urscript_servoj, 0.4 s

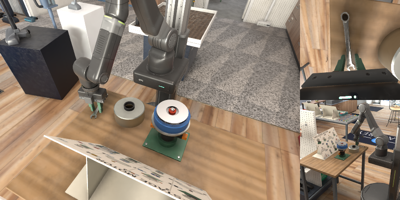R joints 11 46 100 0 34 156, 475 -149 14, 0 0 -100, -21 98 0, 30. Torso joints 453. Base. Camera 884 291 614, -67 -28 -69, -42 91 4
servoj([0.1985, 0.8115, 1.7427, 0.0047, 0.5870, 2.7225])
rq_move(186)
set_torso([0.453])
set_base([0.000, 0.000, 0.0000])

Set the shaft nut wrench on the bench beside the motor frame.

servoj([0.1978, 0.7995, 1.7433, 0.0041, 0.5984, 2.7240])
rq_move(255)
set_base([0.000, 0.000, -0.0001])
